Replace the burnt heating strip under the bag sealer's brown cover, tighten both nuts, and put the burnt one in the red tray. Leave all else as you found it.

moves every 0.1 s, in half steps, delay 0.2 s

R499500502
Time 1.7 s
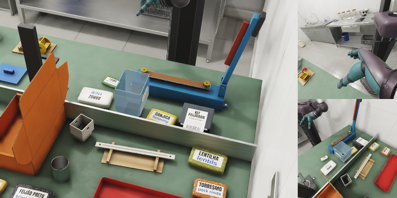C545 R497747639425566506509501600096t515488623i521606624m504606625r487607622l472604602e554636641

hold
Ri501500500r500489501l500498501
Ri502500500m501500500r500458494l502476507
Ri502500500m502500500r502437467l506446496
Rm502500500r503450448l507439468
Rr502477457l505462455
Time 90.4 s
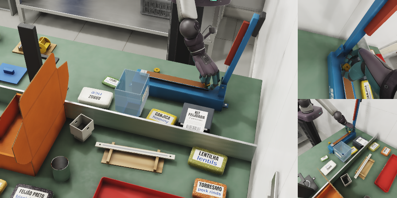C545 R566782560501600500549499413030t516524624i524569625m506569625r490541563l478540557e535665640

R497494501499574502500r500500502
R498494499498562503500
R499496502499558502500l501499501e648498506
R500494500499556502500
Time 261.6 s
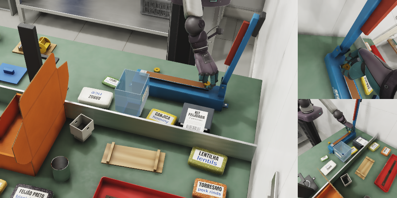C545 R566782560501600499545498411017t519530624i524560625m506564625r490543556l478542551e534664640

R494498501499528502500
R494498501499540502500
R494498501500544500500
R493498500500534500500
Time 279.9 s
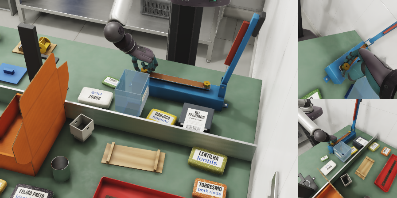C545 R503782577502600500599498516030t515524625i523569626m507569625r490540566l479539560e492699648

hold
hold
R503498502
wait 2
R503498502t500506500i500493500m500496501
hold
Rt500505500i500493499m500495500
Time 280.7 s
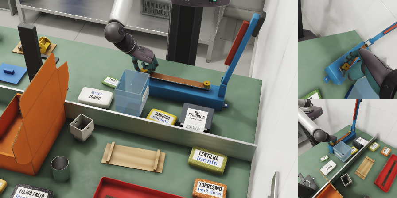C545 R503782577502600500599498516027t515526625i523567626m507569625r490540566l479539560e492699648

Rt500500499i500498499m500494499
Rm500494499
Rt500505499i500497499m500499499
Rt501512498i499495499m499498499r500501498l500501498
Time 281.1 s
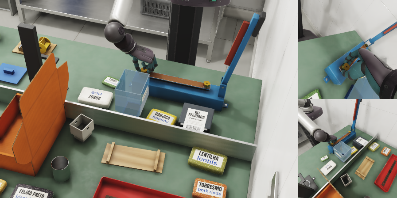C545 R503782577502600500599498516022t515526624i524563625m507563626r490540566l479539560e492699648

Rt501517496i499493498m499496498r500500497l501500497
R502498501500508500500t501515496m499495498r500500497l501501497
R502498501500532500500i499493498m500494498r500500497l501501497
R503498502499564502500t501515496i499492498r500500497
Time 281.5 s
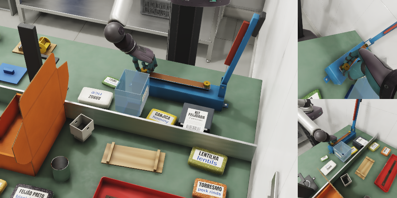C545 R503782577502600500599498515020t515528624i524562625m506564625r490540564l479539557e492699648

R503498502499600502500t501516495m500493497r500500497l500500498
R503498502499626502500i498491497r500500497l500500498
R502498501500640500500t501517495l500500498
R502498501498646499500r500501497l500501498
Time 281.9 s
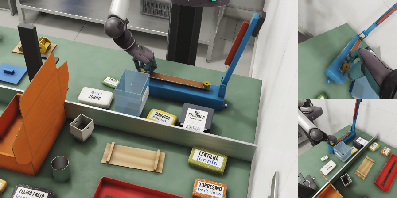C545 R503782577501600500597499475019t515528624i524562625m506563625r490540560l479540554e489691658

R502498501498650499500
R502498501497650501500t502514497i499495499m500495499r500501498l500501498
R502498501499650502500t502516496i499494498m500494498r500501498
R501498503499644502500t503518495i499493498l500501499
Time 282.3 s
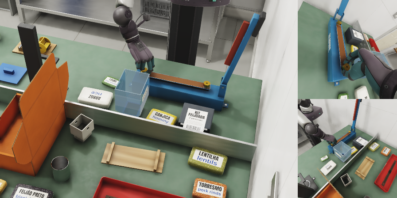C545 R503782577501600499552499415019t514528624i524561625m506563625r490541557l478541552e492676667

R501498503499628502500t504519495m499492497r499501499
R499498504499612502500r499502499
R501498503499598502500i498493498
R501498503499582502500i498492497m500490496r500501500
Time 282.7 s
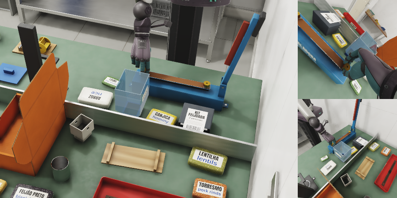C545 R504782577501600499485499401018t514529624i524561625m506564625r490542556l478542551e512661659

R501498503501568503500e654484425
R501498503501558503500
R501500503501552503500
R501502503502550501500
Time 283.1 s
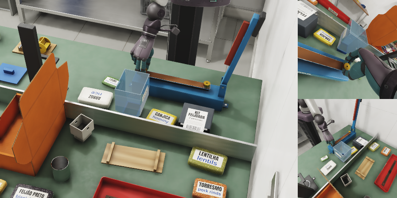C545 R503782577500600499447499415019t516530624i524563625m506565625r490543556l478542551e535657648

R501502503502550501500t500515495i498489497e712558421
R502500501502550501500
R502498501501552503500
R503498499501556503500
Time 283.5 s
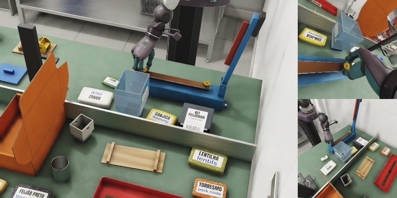C545 R503782577500600499426499432019t517530624i524564626m506564625r490543556l478542551e562663637

R503496499501556503500
R503496499501558503500t498515495i498487496m500492497
R503496499502572501500
R503498499503590502500e601698479
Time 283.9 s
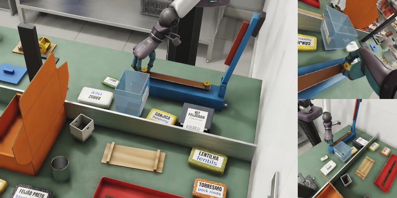C545 R503782577499600498410499457019t517529624i524563626m506563625r490543556l478542551e592684629

R503498502503610502500
R503498502503628502500t499517495i498490497
R502498504503632502500e465622462
R501498506503624502500
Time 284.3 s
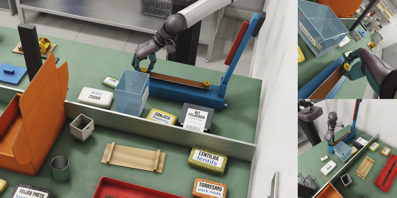C545 R503782576499600499400499506019t515529624i524562626m506564625r490543556l478542551e603711626

R501498506503598502500
R503496507502562501500
hold
hold
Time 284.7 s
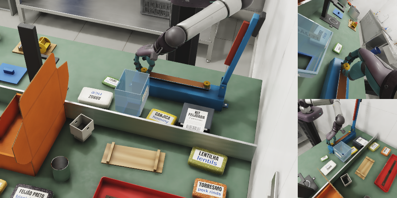C545 R503782576498600501419498558019t515529624i525562626m506564625r490543556l478542551e595721620

R502498504501504498500
hold
hold
hold
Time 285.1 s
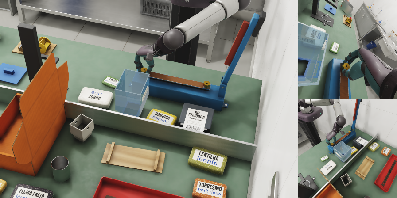C545 R503782576498600501422498563019t515529624i525562626m506564625r490543556l478542551e594721619

Rt500509498i498494498m500495498
R502498504500492500500t500501500i500499500m500499500
R502498504498470499500t500498500i500502500m500502500
R503498502499442497500t500497500i500504500m500504500e547484524
R502498501499406497500t499496500i500505500m500505500
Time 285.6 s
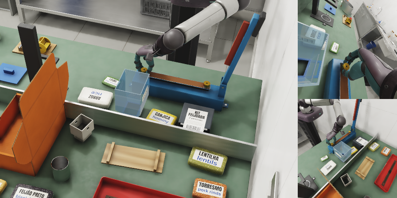C545 R503782577498600501420498560022t516527625i525564626m507565626r490543556l478542551e595721620

R502500501500382500500m500503500e566440542
R501498503499374502500t500499500i500503500
R499498504499376502500r500500503l500500503
R499498504499388502500i499501500r500497506l501498505
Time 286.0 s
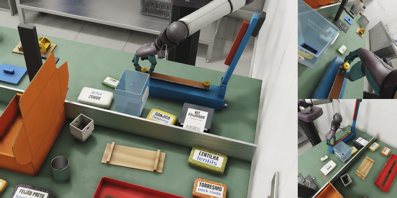C545 R504782576500600500401500513030t515524625i525569626m507569625r490543556l478542551e603713625

R498498503499406504500i499500499r500499504l500499503
R498498503499422504500l500500502e406342521
R499498504498434503500r500500502l500500502
R499500504499438502500
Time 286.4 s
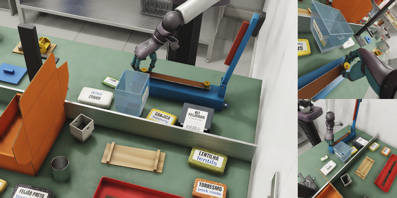C545 R503782577499600500408499460030t515524624i524569625m507569625r490542561l478541555e596689628

R499500504500442500500
R499496502500448500500r500500502l500500501
R500494500500452500500m500501501r500500502l500500501
R501492498499456502500r500500502
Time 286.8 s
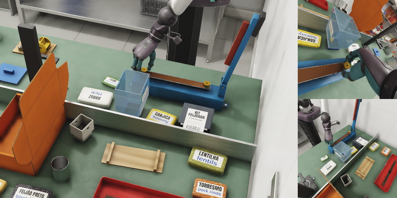C545 R503783577499600500424499435029t515524624i524569625m506568625r490541563l478540557e568666635

R502492497497456501500m500502501
R503492495497458501500r500499501l501499501
R502492497498458499500
R501494498498456499500r500499501
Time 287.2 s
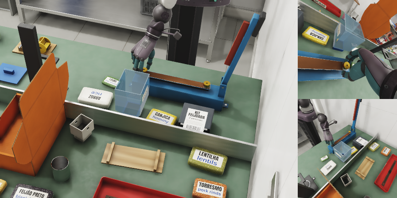C545 R503783577499600500441499419030t515524624i524569625m506569625r490541565l478540558e541658645

R502496501498444499500l500499501
R499498502498426499500
R499496502498412499500
R497494501498392499500
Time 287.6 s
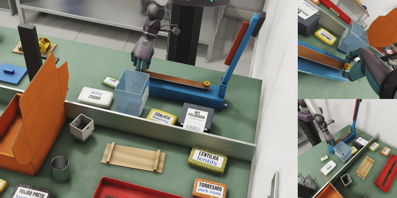C545 R504782577499600499465499406030t515524624i524569625m506569625r490540566l478539559e523658653

R497494501498376499500l501500500e347582580
R496496502498362499500
R496496502498354499500
R497498505499352497500
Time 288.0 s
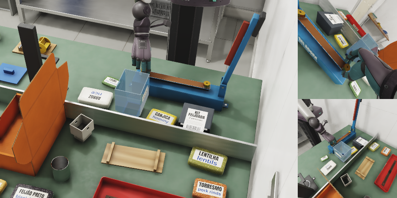C545 R504782576500600499523499403030t515524624i524569625m506569625r490540566l479539559e500668665

R497500505499350497500e447608460
R498500506499350497500
R501502506501352498500
R504502505501366498500
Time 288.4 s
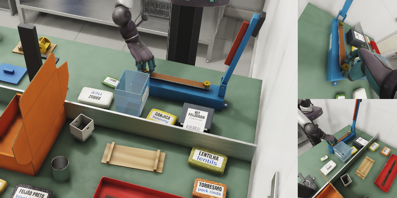C545 R503781576500600499585499447030t515524625i524569625m506569625r490540566l479539559e490684662

R504500505504386498500
R504500505504420498500
hold
hold
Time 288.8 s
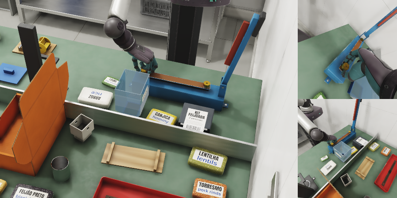C545 R503782576502600499600499507030t515524625i524569625m506569625r490540566l479539559e492695650

hold
hold
hold
Rt500505500i500496500m500495500
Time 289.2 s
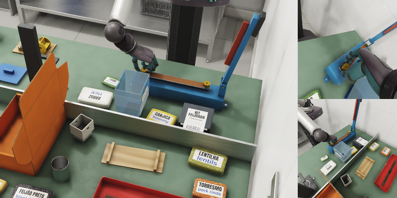C545 R503782577502600500599498516030t515524625i524569625m506569625r490540566l479539559e493697648

Rt500506500
Ri500496500m500494500
Rt500500499i500496501m500494500
Ri500496500m500499499
Ri500495500m500500499
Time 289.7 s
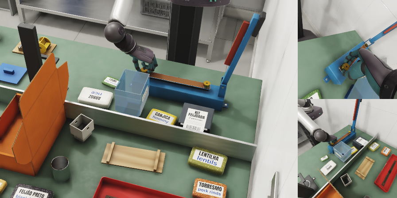C545 R503782577502600501599498516023t515527625i524565625m506565626r490540566l479539559e493697647

Ri500493499
Rt500505499i499497499m500496499
Rt501511498i499495498m500493498r500500497l500500498
Rt500509499i499497499m500495499l501500497
R501498503500502500500t500509498i499496498r500500497
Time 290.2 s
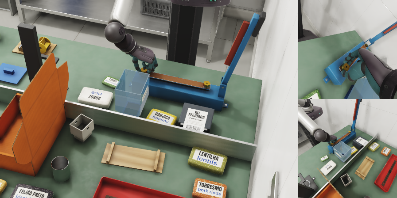C545 R503782577502600501599498516021t515526624i524561626m507563625r490540566l479539559e493697647

R502498501499522502500t500511497i499495498m499495498r500500497l501501497
R502498501499550502500i499494498m499494498r500500497
R502498501499586502500t501511497r500500497l500500498
R502498501498616499500t502511497i499493498r500500497l500500498
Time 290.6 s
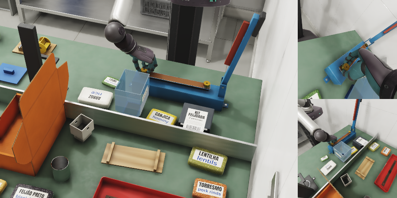C545 R503782577502600501599498511020t515528624i524562625m506563625r490540562l479539556e492696649

R502498501498636499500t502512497m500494497l500500498
R501498503498644499500r500501498l500501498
R502498504498648499500r500501498
R502498504500650500500t502515496i498493498m500493498l500501499
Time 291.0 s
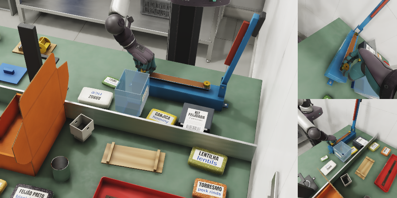C545 R503782576501600499590499456019t515528624i524561625m506562625r490540559l479540553e490684662

R502498504500650500500t502516496i498492498r500501499l500501499
R502500504500650500500m500492497
R502500504499640502500r499501499l500501499
R502500504499628502500t505516496r499501499
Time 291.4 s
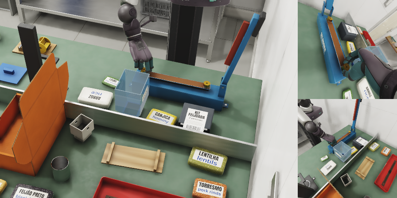C545 R503782576501600499533499406019t513528624i524560625m506562625r490541557l478541552e499669665

R502498504498616503500e674442410
R502498504498600503500e665464416
R502500504501588503500e661482422
R502498504501578503500
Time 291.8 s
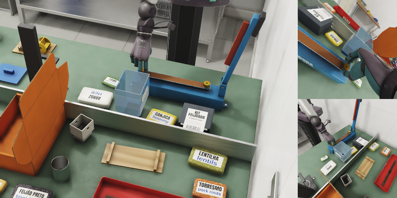C545 R503782576501600498467499406018t513528624i524561625m506563625r490542556l478542551e523658653

R503498499501576503500e612504448
R503498499499594502500e557512461
R503498499500616500500
R502500501501634498500
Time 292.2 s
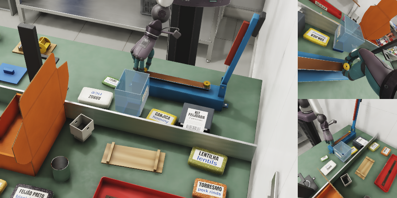C545 R503782576499600498431498428019t516528624i524562626m506562625r490542556l478542551e541658645

R506500502504644498500
R506500502504648498500
R506500502502646497500
R507500500501632498500
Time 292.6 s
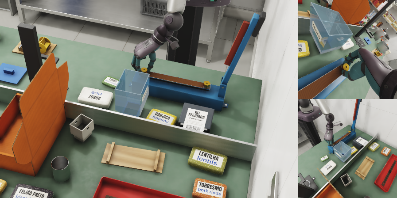C545 R502782577498600499401498488019t516527624i524561626m506561625r490542556l478542551e541664638

R507500500501610498500
R507500500501574498500
hold
hold
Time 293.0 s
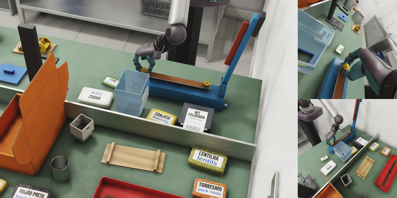C545 R503782577498600500415498553019t516528624i524561626m506562625r490542556l478542551e540674630

hold
hold
Rt500515496i498490497r500501500
Rt500511497i498493498m500494498
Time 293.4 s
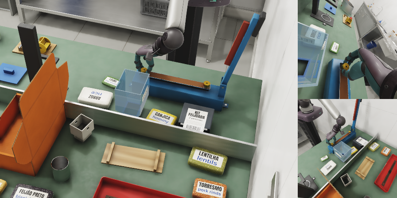C545 R503782577499600501422498563019t517528624i524562626m506562625r490542556l478542551e539675629

R503500499500496500500t500504499i499497499m500498499
R503500499500490500500t500499500i500501500m500501500r500499500
R503500499500468500500t500497500i500503500m500503500e513484509
R502500501500442500500t500495500i500505500m500504500
R500498500500408500500t499495500i499506499m500506499r500499504l500498504
R500498500500382500500t499499500l500499503
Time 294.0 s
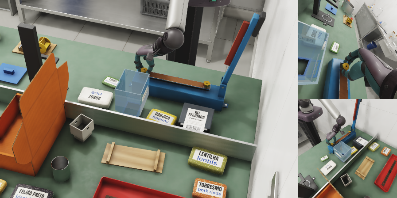C545 R503782577499600501418498557024t517526624i524566626m506565626r490541556l478542551e540673630

R500498500500364500500i500502500m500502500r500499507l501498506
R502498501499354502500l501500503e502434562
R503498502499352502500i500499500r500500504l500500503
R505498503500354500500r500500502l500500502e505454547
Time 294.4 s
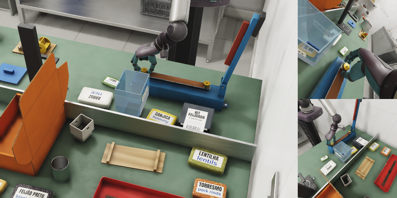C545 R503782576498600500400498502031t516524624i524570626m506570625r490540562l478540556e541664638

R507500507501370498500t499501500r500500502
R507502512504390498500e444482544
R505504513504408498500l500500501e398494555
R503502509501412498500
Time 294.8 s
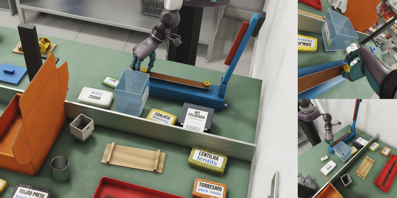C545 R503782575498600498424497435031t516524624i524569625m506569625r490540565l478540558e540658645

R499498504498404499500
R497494501498392499500l501499501
R496492499498378499500
R496492499498366499500
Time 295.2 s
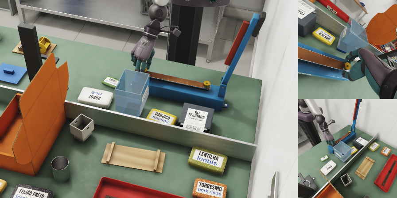C545 R504783577499600500463499407030t515525624i524569625m506569625r490540566l478540559e519660655

R494494501497358498500e381578545
R493496503497354498500
R493496503497352498500
R493498503498350499500
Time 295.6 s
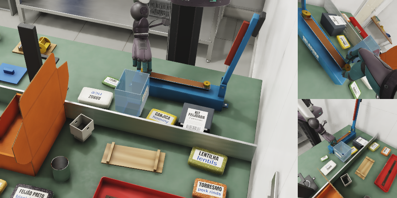C545 R504782576500600500531500405030t515525624i524569625m506569625r490540566l479539560e500669663

R493498503498350499500
R496498502498352499500
R496500502501366498500
R499498502501384498500
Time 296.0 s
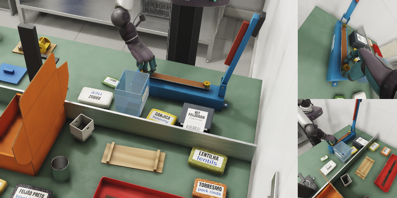C545 R504782576501600499589499454030t515524624i524569625m506569625r490540566l479539560e494684656

R499500502501418498500
hold
R499498502500478500500
hold
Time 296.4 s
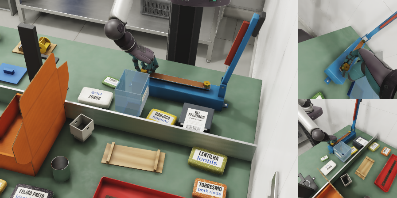C545 R503782577502600500599498510030t515524624i524569625m506569625r490540566l479539560e496693646

R502498501
hold
hold
hold
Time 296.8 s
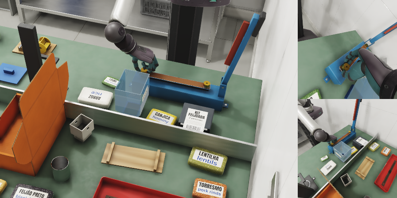C545 R503782577502600500599498516030t515524624i524569625m506569625r490540566l479539560e496694645

Rt500505500i500495500m500495500
hold
Rt500505500i500495500m500495500
Rt500499500i500495500m500495500
